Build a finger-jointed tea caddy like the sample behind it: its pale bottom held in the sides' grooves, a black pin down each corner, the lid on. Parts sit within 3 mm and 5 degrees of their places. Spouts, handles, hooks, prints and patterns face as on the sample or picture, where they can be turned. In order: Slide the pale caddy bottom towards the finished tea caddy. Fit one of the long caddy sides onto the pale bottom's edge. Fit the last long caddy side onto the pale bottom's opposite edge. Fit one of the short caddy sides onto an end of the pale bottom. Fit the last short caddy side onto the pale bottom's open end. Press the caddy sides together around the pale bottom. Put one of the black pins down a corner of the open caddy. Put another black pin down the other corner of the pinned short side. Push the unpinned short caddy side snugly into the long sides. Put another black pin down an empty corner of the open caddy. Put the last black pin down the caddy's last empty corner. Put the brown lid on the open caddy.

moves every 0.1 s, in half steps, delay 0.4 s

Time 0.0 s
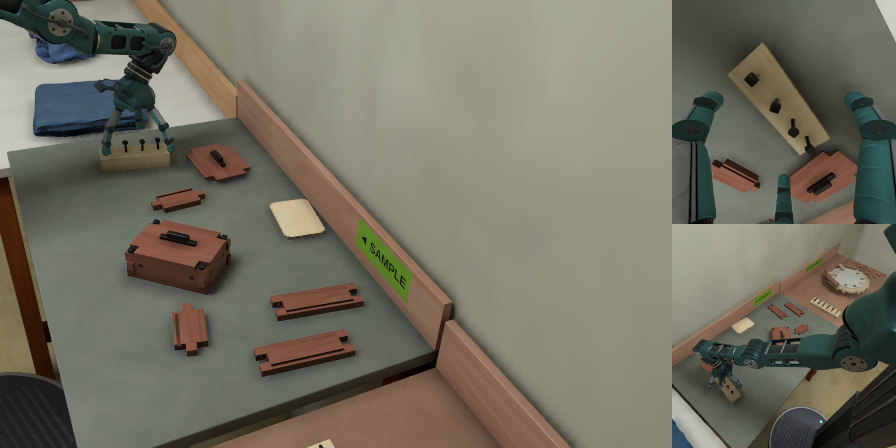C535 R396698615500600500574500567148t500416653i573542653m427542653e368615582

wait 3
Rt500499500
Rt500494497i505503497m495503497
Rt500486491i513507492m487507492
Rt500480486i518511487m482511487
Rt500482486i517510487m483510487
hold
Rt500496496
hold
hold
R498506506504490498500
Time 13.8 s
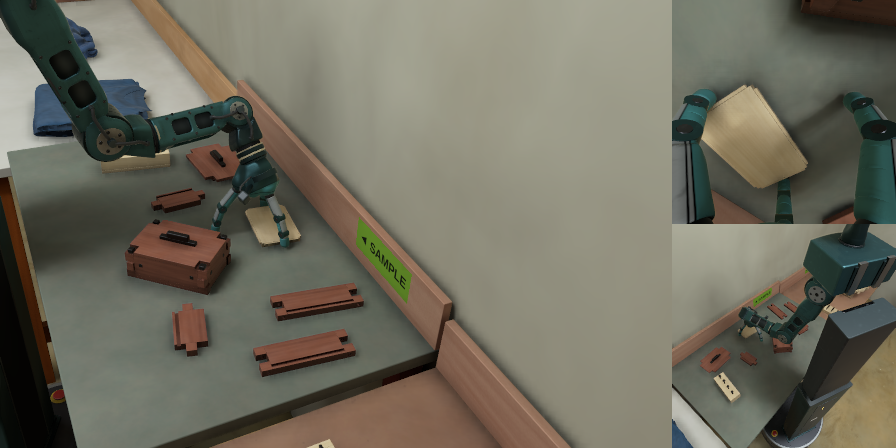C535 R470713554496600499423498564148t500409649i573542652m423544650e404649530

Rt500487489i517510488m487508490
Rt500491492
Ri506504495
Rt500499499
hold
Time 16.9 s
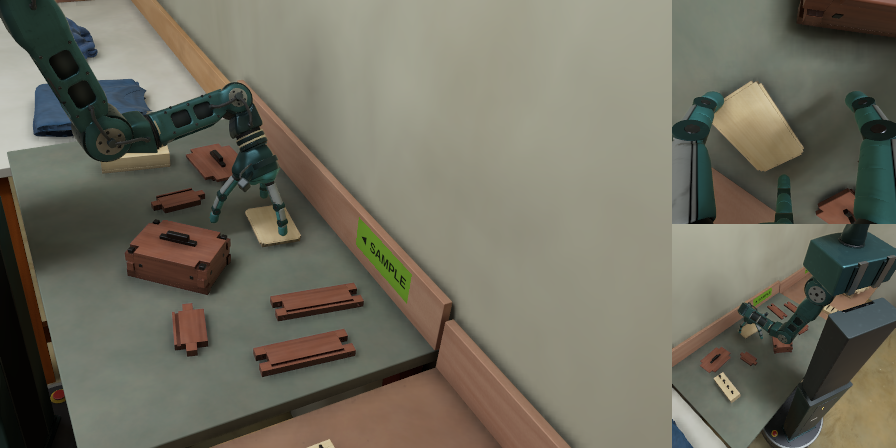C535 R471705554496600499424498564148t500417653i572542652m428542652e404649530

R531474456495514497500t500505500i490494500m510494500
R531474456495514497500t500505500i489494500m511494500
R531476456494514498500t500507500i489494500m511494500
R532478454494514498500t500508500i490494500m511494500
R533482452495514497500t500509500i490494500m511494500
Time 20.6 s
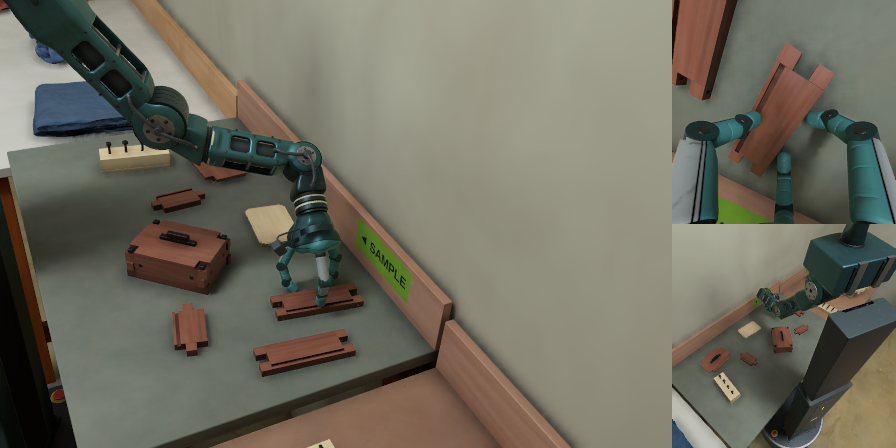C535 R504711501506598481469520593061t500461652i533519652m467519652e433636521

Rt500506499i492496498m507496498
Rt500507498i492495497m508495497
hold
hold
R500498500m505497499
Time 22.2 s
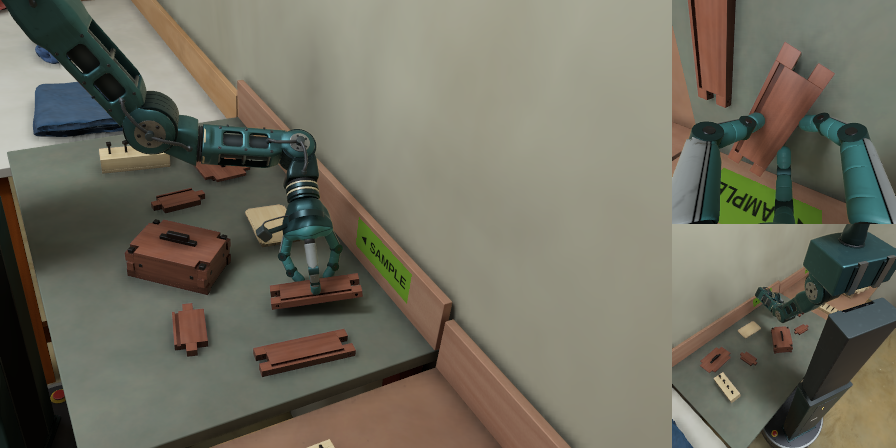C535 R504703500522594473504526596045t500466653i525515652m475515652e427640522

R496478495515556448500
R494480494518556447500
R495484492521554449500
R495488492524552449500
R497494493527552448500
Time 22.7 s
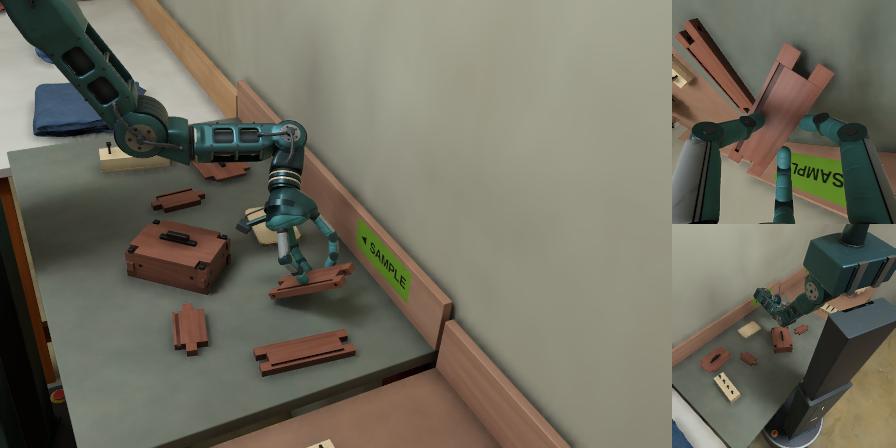C535 R503696498546580460561505579045t500466653i525514652m475515652e423643523

R495500492528552449500
R495506492531552449500
R495510492531550449500
R495514492531550449500
R497518493533548450500
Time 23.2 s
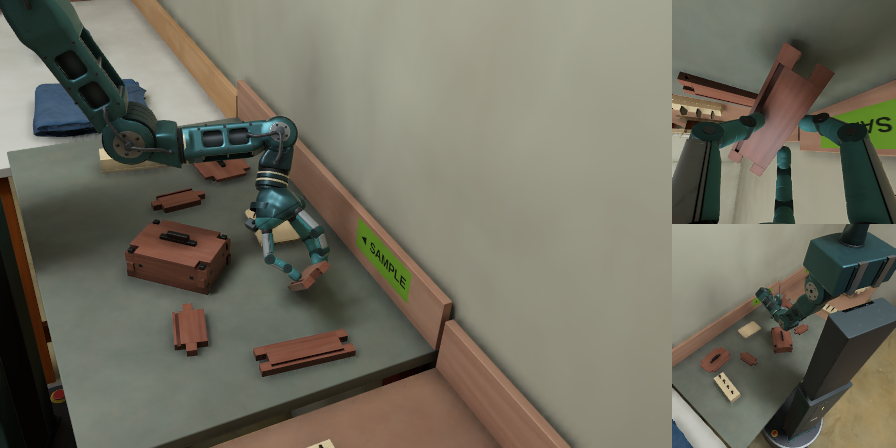C535 R502693496558564450582457539045t500465653i525514652m475514652e418645521

R497522493533546450500
R495522492530542453500
R494520494524532463500
R498512496515520477500
R499506497508508488500
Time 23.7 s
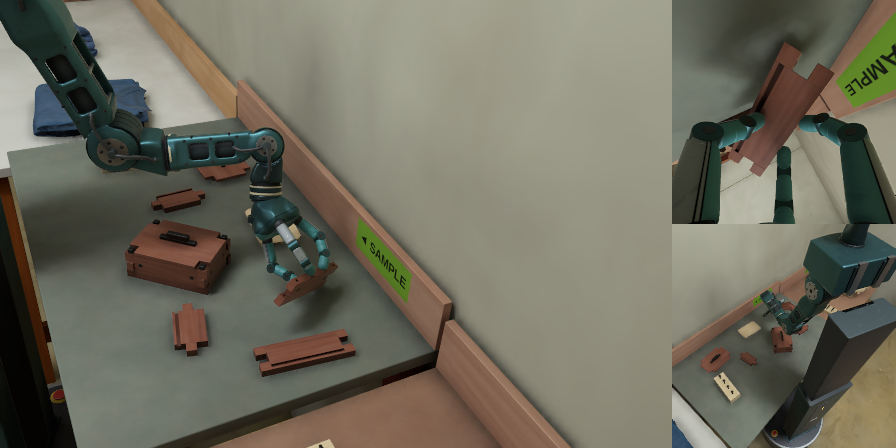C535 R501696494560553439558420487045t500465653i525514652m475514652e411648518

hold
R500500500
R500500500500500500500
hold
hold
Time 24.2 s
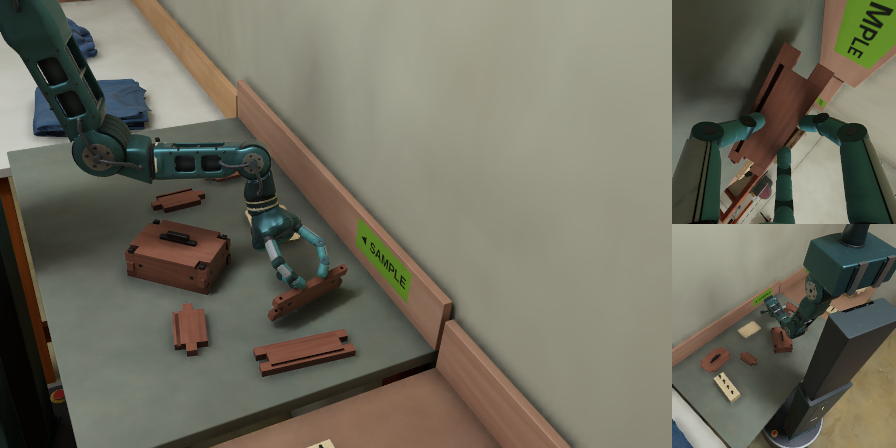C535 R501700493559548435533412465045t500465653i525514652m475514652e407649517

hold
R501506498
R501514498501500498500
R501520498
R500520500
R500516500
R500514500t500507498
R498514499502500501500t500504499i499499499m501499499
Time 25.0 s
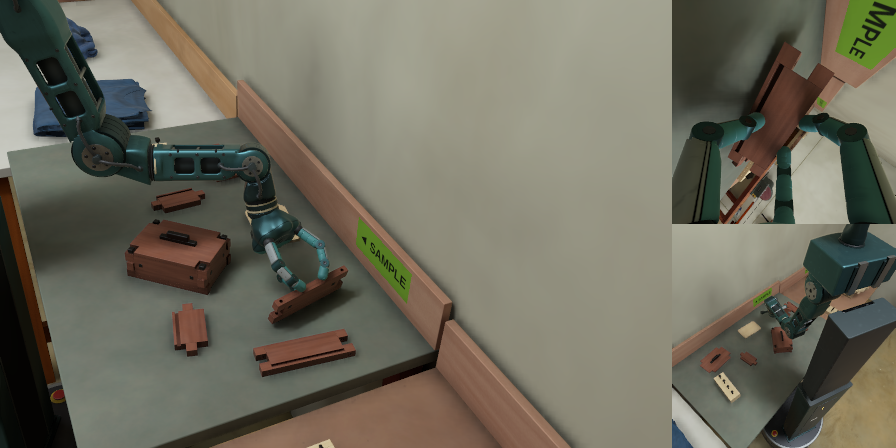C535 R501702493559548435532412464045t500465653i525514652m475514652e407649517

Rt500499499i504502500m496502500
Rt500496500i508504501m493504501
Rt500495500i508505501m493504501
Rt500495501i507504501m493504501
Rt500495501i505503500
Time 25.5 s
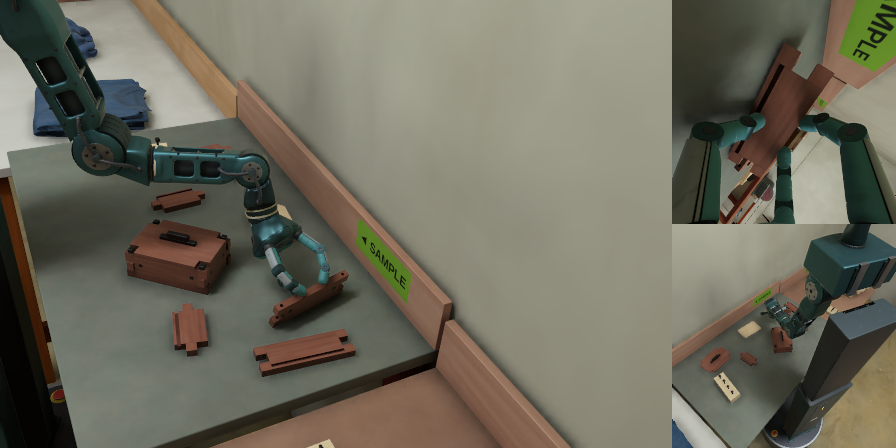C535 R501703493560547435531412465046t500466652i525515652m474515652e408649517

hold
Rt500495501i502501500m498501500
R498504499t500494501i499499500
R497504501t500497501
R495504504t500502500i494497499m506497499
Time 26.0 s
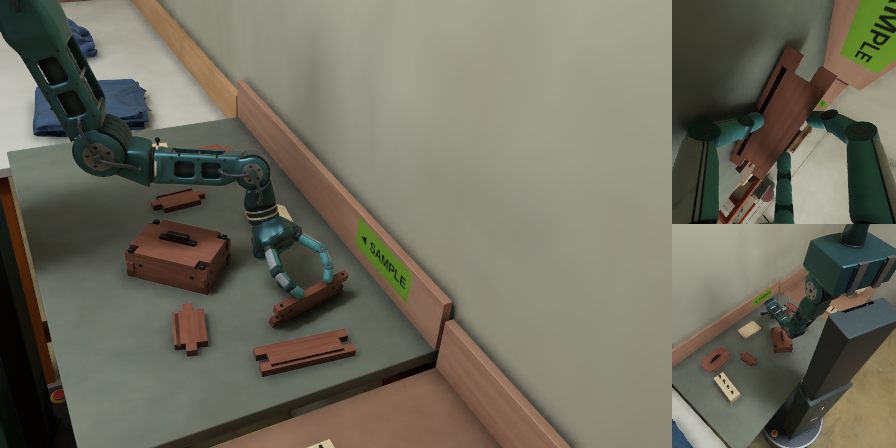C535 R501704493559548435531412464061t500464652i535520652m466520652e408649517

R494504506t500505499i493496498m508495498
R492502509t500505499
R489502510t500497501i500500501m501499501
R488504511
R489504510
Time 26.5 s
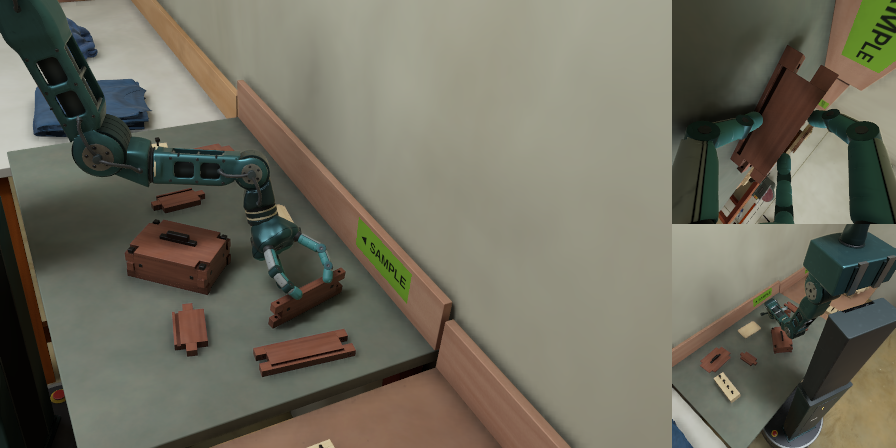C535 R501704493559548435531412464061t500464652i534520652m465520652e407649517

R490504508
hold
R495506504
hold
R497506501
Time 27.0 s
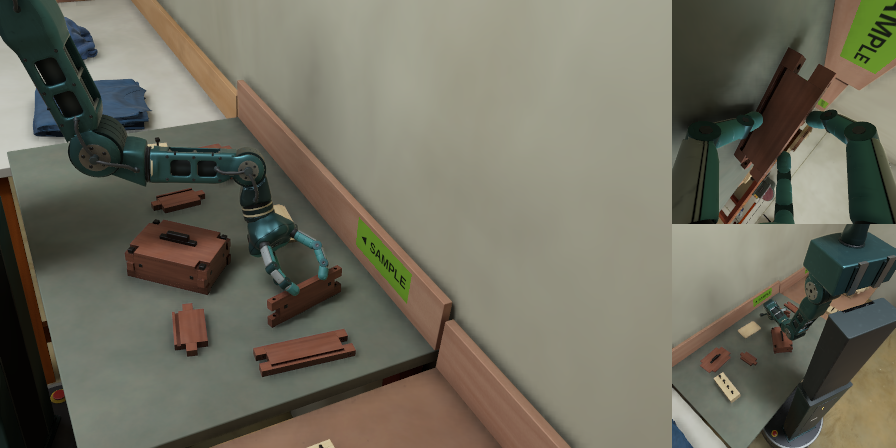C535 R499704495559547435531412464060t500462652i533519653m467519653e405650518

hold
Ri501501500
Rm500500499
R498504499
R499500497
R499498497m501500500
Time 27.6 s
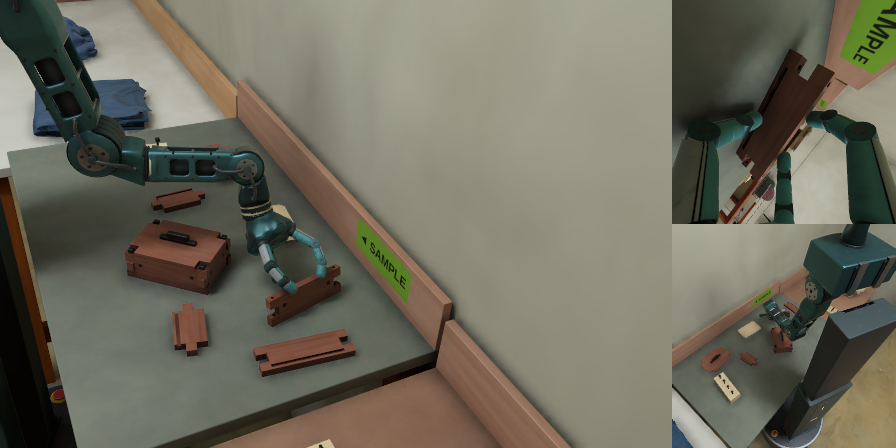C535 R498704496559547435531412464060t500462653i533519653m466519653e405650518

R500494500
R499488502502500501500i499500500
R496478507504502501500
R493472507512506500500t500503500i497498500m502499500
R494468506528512501500t500509500i493496500m507496500
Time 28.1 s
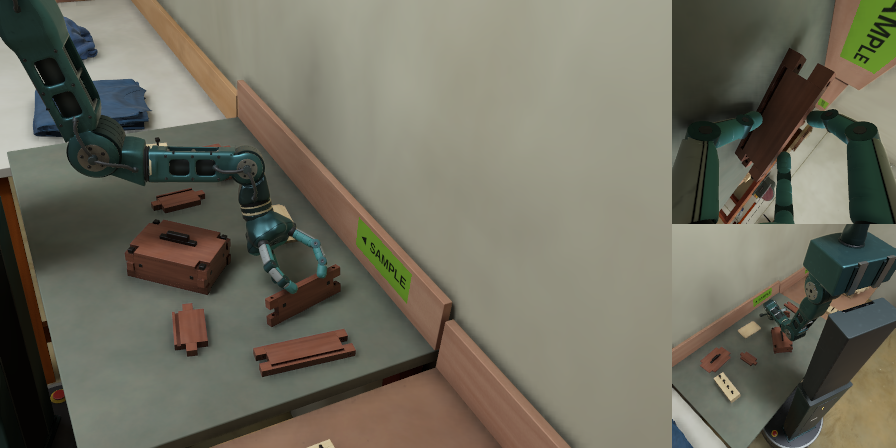C535 R498703496559548435532412464060t500462653i534520653m467519652e405650518

R498470499546520503500t500506500i495497500m504498500
R506470494558530507500t500504499i494497498m505497499
R510474492564538508500t500502500i498499500m501499500
R511480490564542511500t500505500i496498500m503498500
R509486489562546514500m503498501
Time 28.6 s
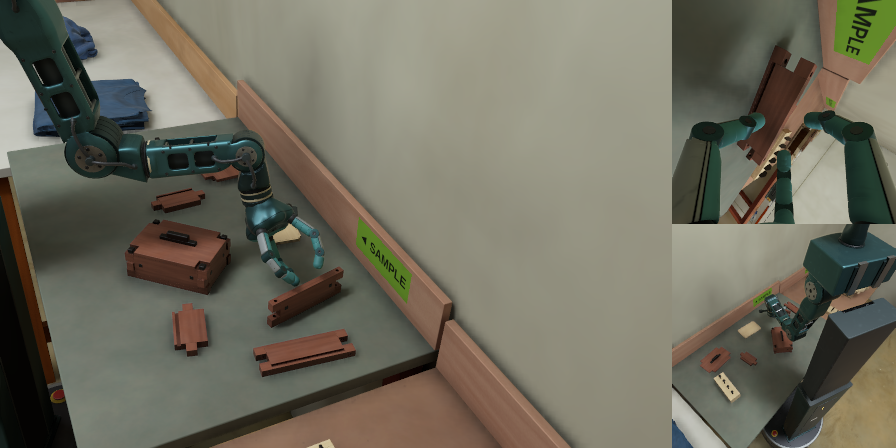C535 R497697497553561441529422445048t500469653i529517653m471516652e405650516

R509492489559550519500i497498500
R509500489557550523500m501499500
R508506491551550524500t500505499i494497498m505497498
R508508491544548524500t500499500i499500500m502499500
R507508493532538521500t500499500
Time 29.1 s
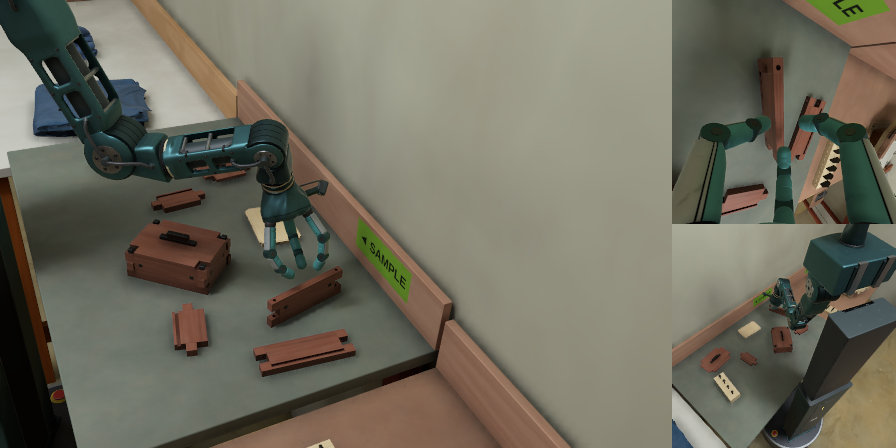C535 R498693495526591469504467406039t500474652i524514652m475514653e420644508

R505506496521526516500
R501504498
R500502500503504502500
hold
hold
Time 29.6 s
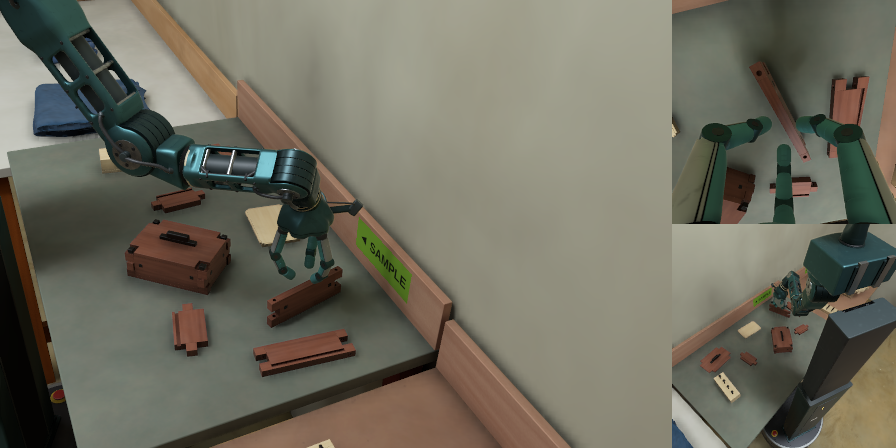C535 R499695494501600498471499404035t500474652i522513652m477513652e431636499

hold
R500506500
R500512500
R499518502500502500500
R499522502
R500524500
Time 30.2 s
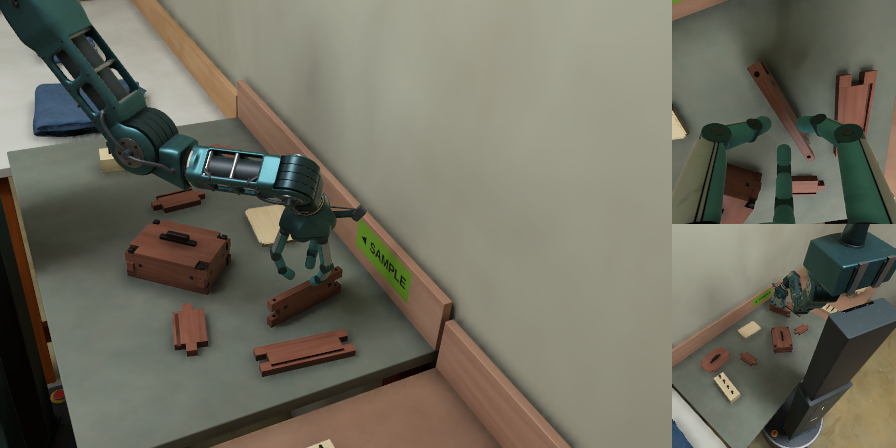C535 R499695494500600500469500405036t500474652i523513652m477513652e431636498

R500524500
R500520500
R500518500
R500512500
R500508500
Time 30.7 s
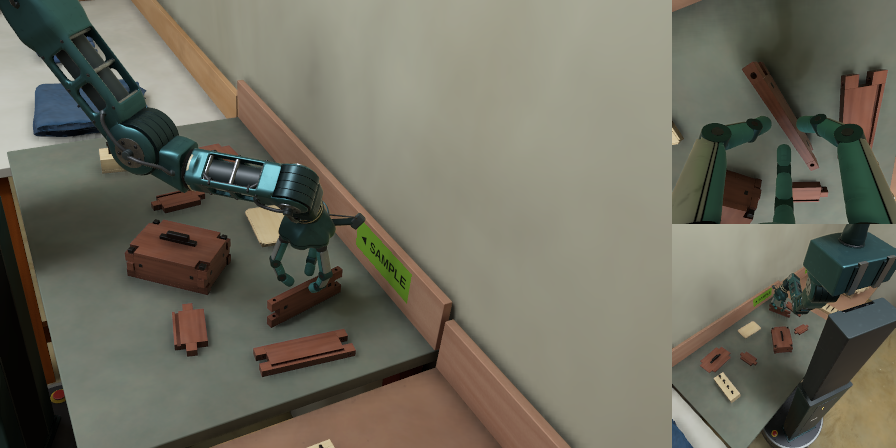C535 R499701494500600500468500405036t500474652i523513652m477513652e431636498

hold
hold
hold
Rt500504500i496498500m504497500
hold
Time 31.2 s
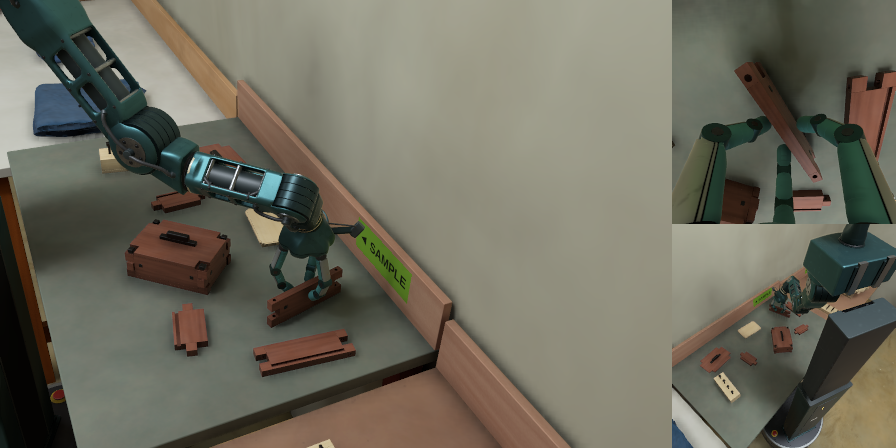C535 R499704494500600500468500405036t500474652i523513652m477513652e432635498

Rt500504500m505497500
Rt500504500i496498500m505497500
Rt500504500i496498500
Rt500502499i497499499m503498498
Rt500504498i494496497m507496496
Rt500504498
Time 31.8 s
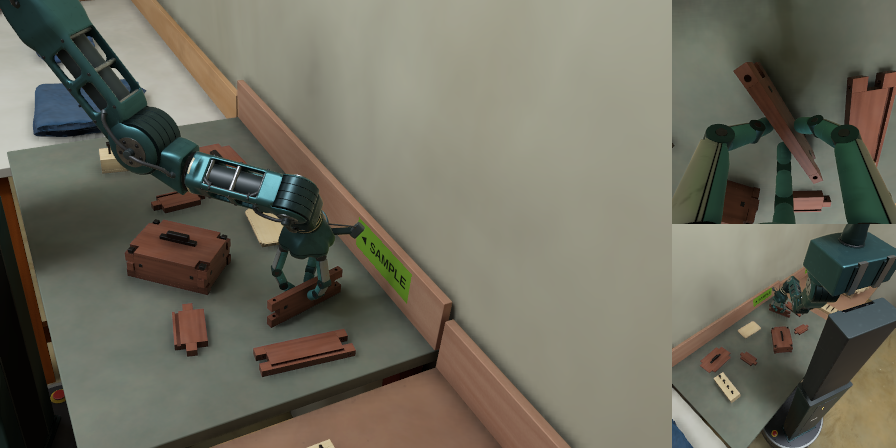C535 R499704494500600500468500405026t500478652i519511652m482511653e432635498

hold
hold
R500494500
R500486500501500498500
R498478503501494496500
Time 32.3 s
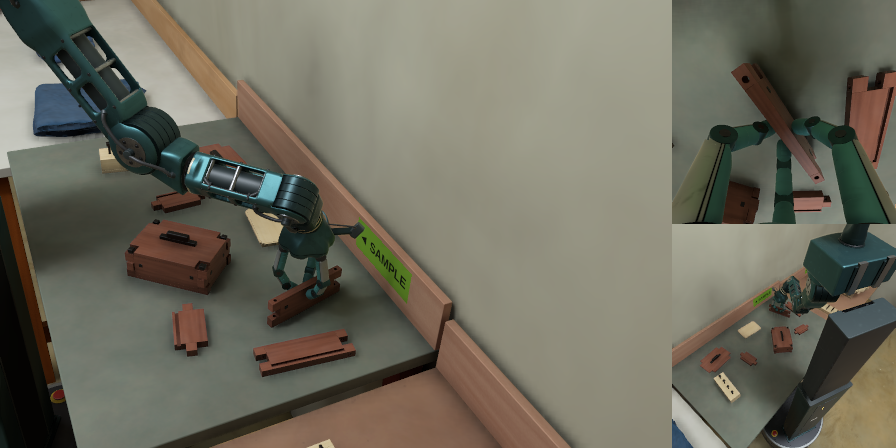C535 R499704494500600500468500405018t500483651i517510652m487508651e432635498

R495474508499482490500
R490476515499464480500
R485480523497448472500
R481486529494438465500
R482490531491432463500
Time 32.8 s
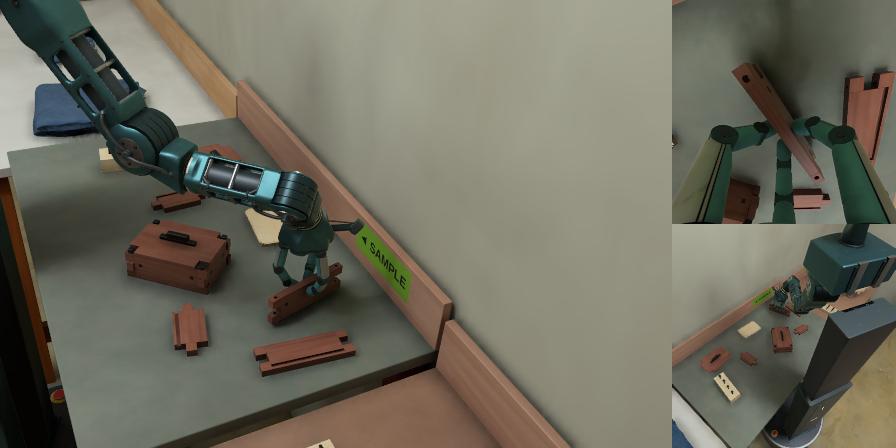C535 R499701495502600500471501404018t500483651i517510652m487508651e430637499

R482492531486430462500
R483494530481430464500
R485496531477430466500
R485498531474430466500
R487500532472430470500
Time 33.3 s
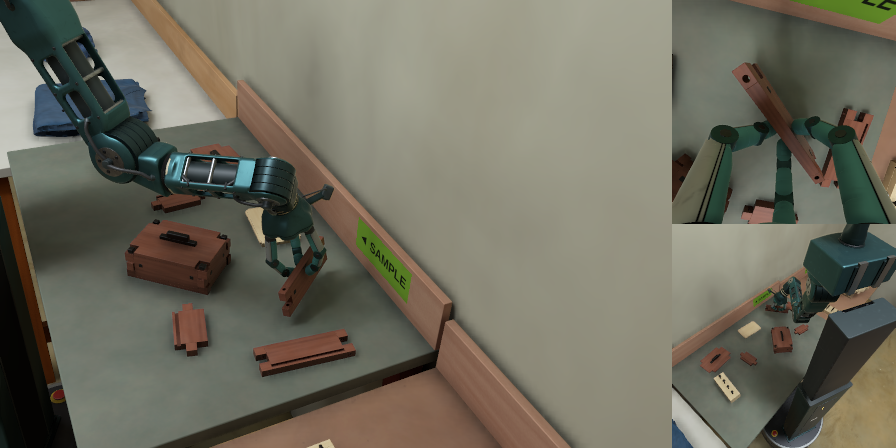C535 R496697501530595503522496403018t500483651i517510652m487508651e418644503

R487502532468430472500
R488500533465432473500
R487500532463432476500
R487498532461430479500
R488494533460432484500
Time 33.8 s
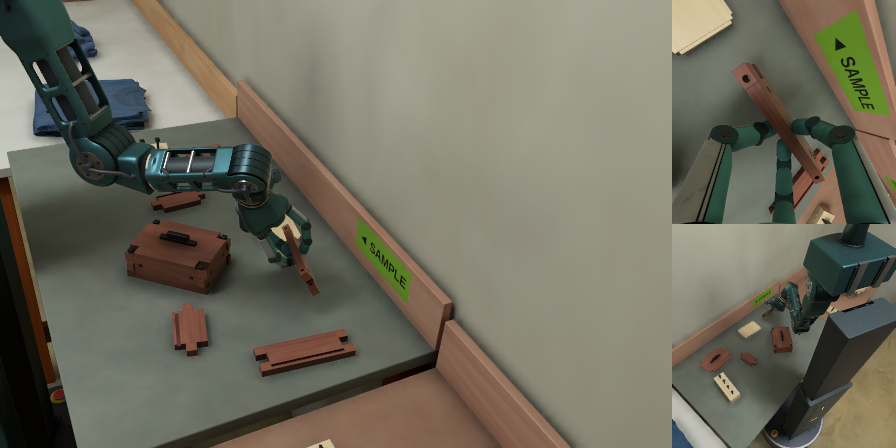C535 R493696510554584510569463438018t500483651i517510652m487508651e409649509

R487490535458432487500
R487488535457432489500
R484486535458430492500
R484484535457430496500
R480482537456430498500
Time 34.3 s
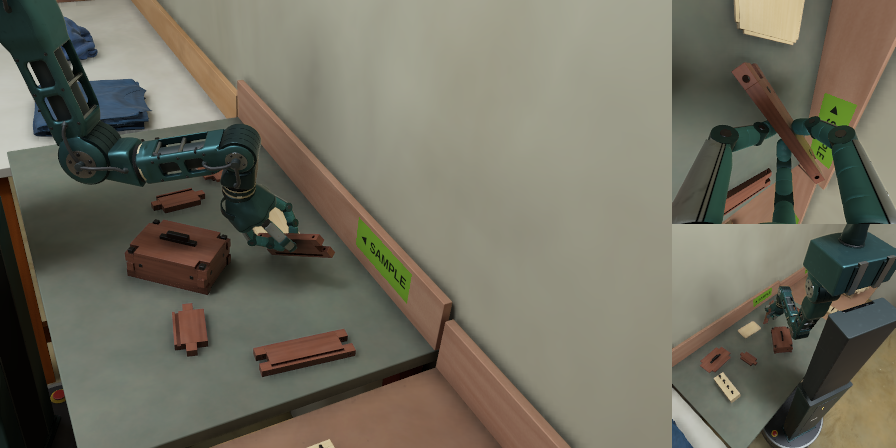C535 R490695518561577518578438504018t500483651i517510652m487508651e403651514

R480484537457432501500
R478488538459432504500
R477492540460430507500
R476496541460428510500
R476502541462428511500
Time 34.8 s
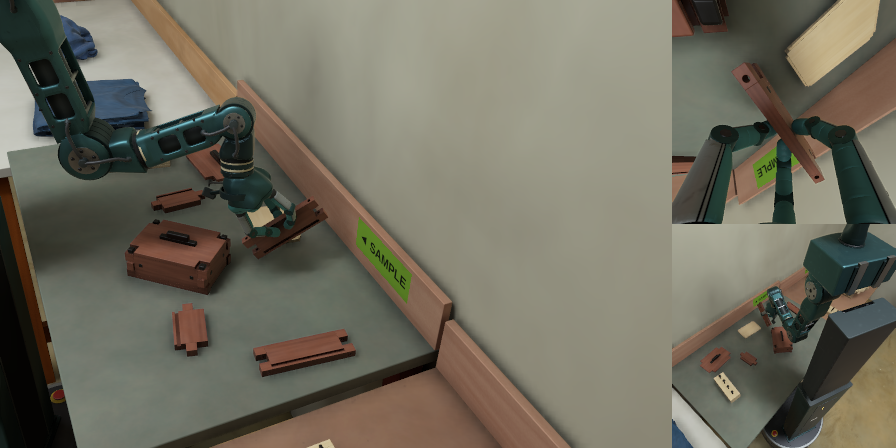C535 R485691528551583523550450570018t500483651i517510652m487508651e401651518

R474510543465428513500
R472518544467428517500
R472524544470426521500
R473528545473426523500
R474532543478430524500
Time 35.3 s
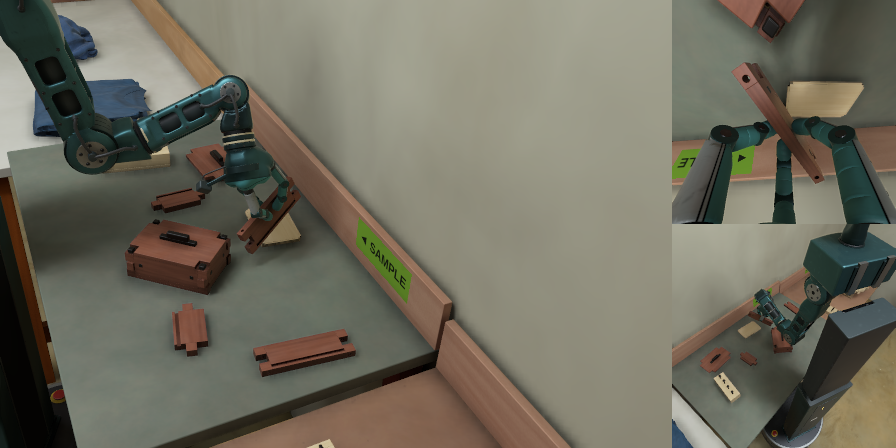C535 R478690538530594517496483599018t500483651i517510652m487508651e401651523

R474534540480436523500
R478526531486450517500
R487516520492466512500
R493508510497482508500
hold
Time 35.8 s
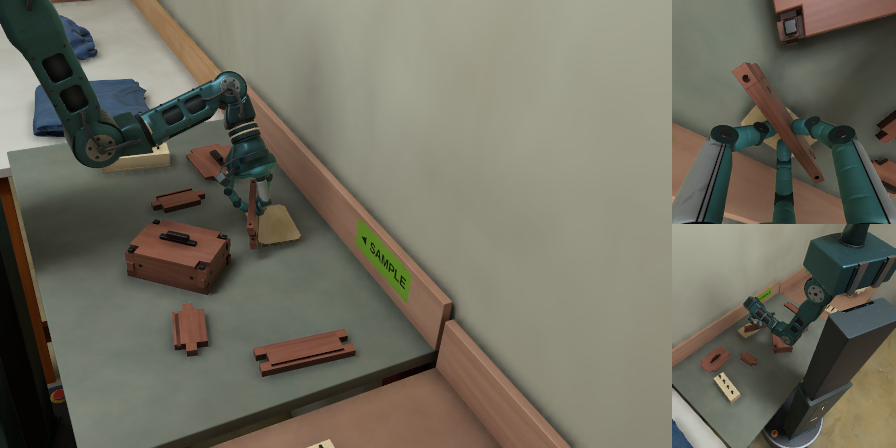C535 R470698549503600503438499578018t500483651i517510652m487508651e402650527

hold
hold
hold
R502506501500502500500
R506510502502504501500
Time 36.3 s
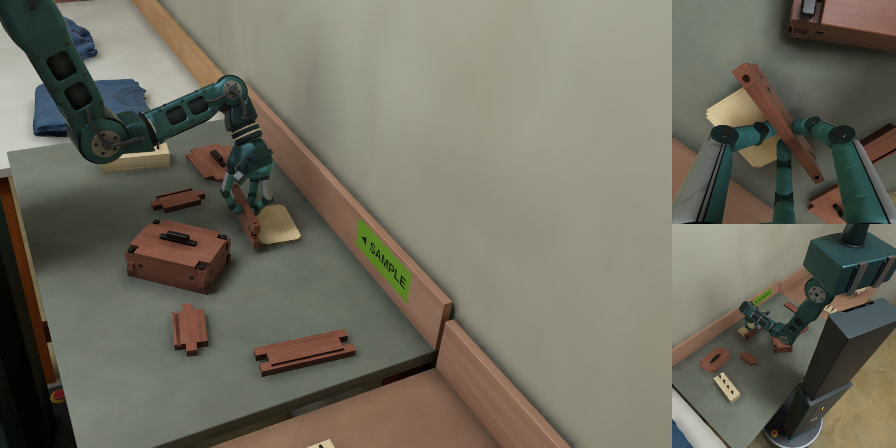C535 R468701553495600498422497563018t500483651i517510652m487508651e402650528

R508514503
R506516502
R503512502500502500500
R502508501
Rt500499500i496498498m501499499
Rt500495501i501501500m496502501
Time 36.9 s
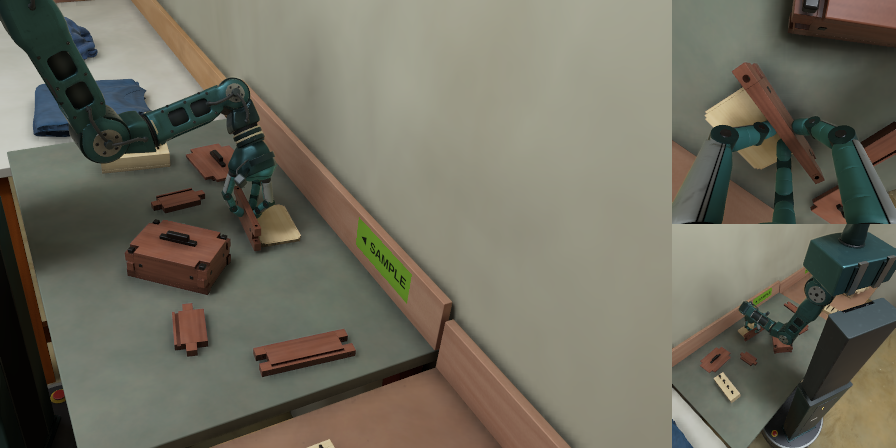C535 R469704553494600499424496564018t500483651i517510652m487508651e403649529

Rt500493502i504502501m492504502
Rt500493502i504502501m492505502
Rt500496501i504502501
Ri502501500
Rm499500500
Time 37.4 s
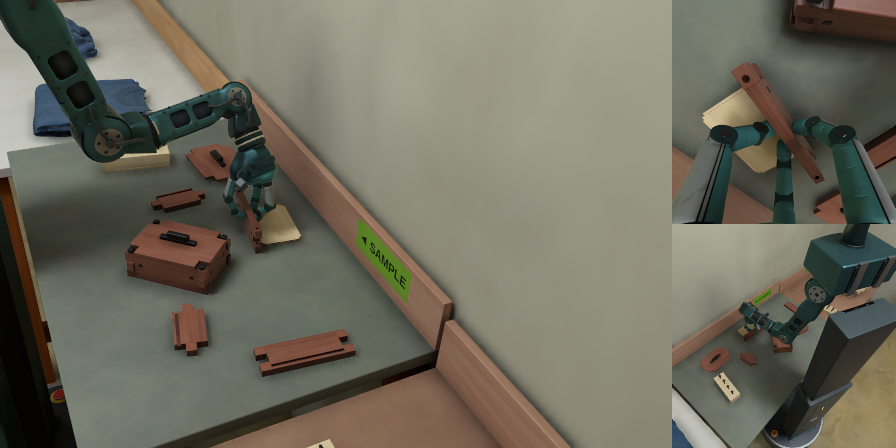C535 R469705553494600499424496565021t500480651i518510652m485508651e404649529

hold
hold
R502492501t500498500i502501500m498501500
R501480498
R502466497
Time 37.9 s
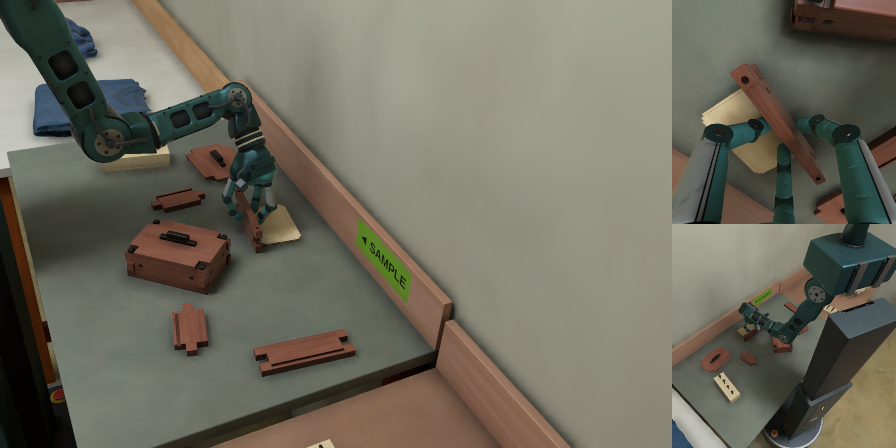C535 R469705553494600499424496565033t500475653i521512652m479512652e404649529

R502458489500502500500t500498500i502501500m498501500
R513458468499506497500t500492500i507504500m493504500
R524466441498510496500t500488500i511506500m490506500
R533482412493514496500m491505500
R541494393492518495500
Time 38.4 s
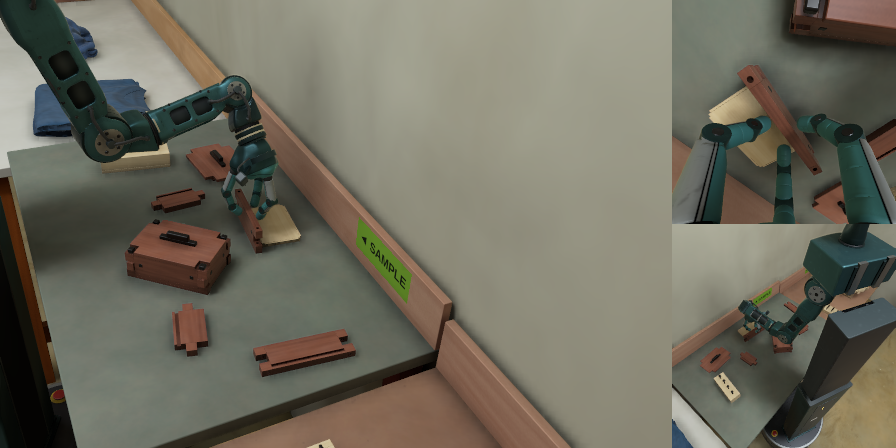C535 R469699553495600499424497565037t500473653i523513652m477513652e404649529

R545504384492520495500
R544508381493520493500
R541514381493520493500
R541516381493520493500
R540518383491520492500
